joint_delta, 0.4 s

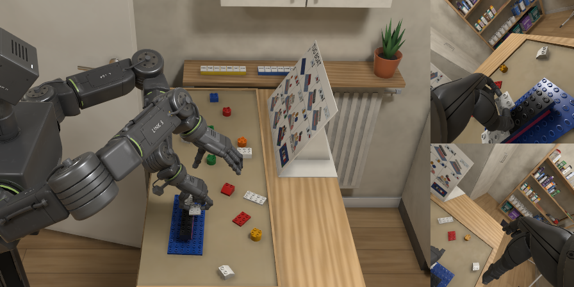R joints 131 19 -110 95 93 -71 75, 537 -10 331, 0 0 -100, 100 0 0, 81, tips 13 -10 103, 18 89 104, 3 90 105, -11 90 102, -24 88 86. L joints 97 37 -113 123 45 -71 96, 481 84 80, 0 -1 -100, -100 4 0, 16, tips 14 -19 91, 14 -58 91, 6 -37 53, -8 -34 48, -18 -34 44. Torso joints 723. Base. Camera 529 -952 1172, 0 77 -64, 100 1 1

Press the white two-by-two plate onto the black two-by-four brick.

R499500499501498502502500 L519509456543481495550485t501489495i502510496m500500500r500500500l500499499 T502 B500500500
